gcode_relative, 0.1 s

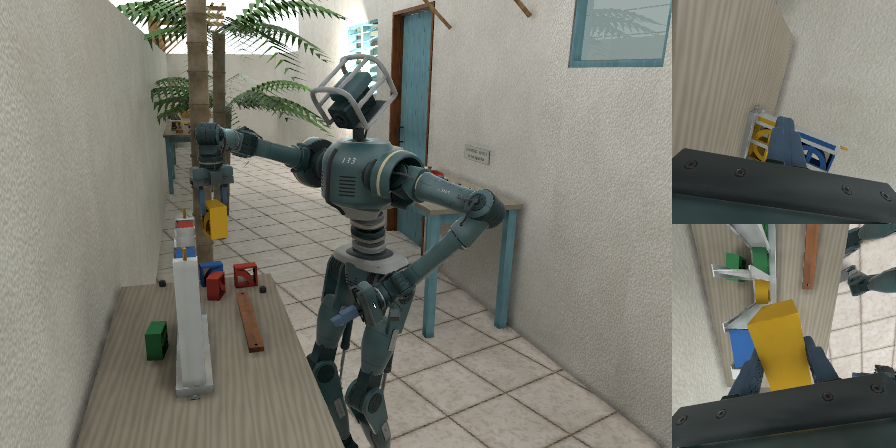R 560 -6 489, -1 -1 -100, -98 17 1, 48. L 403 345 230, 91 -24 -34, 33 -9 94, 0. Base. Camera 1228 1360 865, -61 -75 -27, -78 63 0

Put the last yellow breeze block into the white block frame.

T1 G91 G1 X0.0 Y0.0 Z0.0 A0.0 B0.0 C0.0 S37.9
M100 (base) 12.4 12.2 -2.1
